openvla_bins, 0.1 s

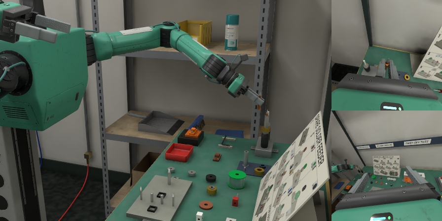R -221 -161 755, 96 25 12, 3 35 -94, 110. L 343 -34 1344, 79 61 -6, -31 31 -90, 10. Base. Camera 622, 0 -95 -33

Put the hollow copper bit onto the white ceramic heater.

128 128 128 128 128 128 255 139 126 142 128 128 128 1 128 128 128
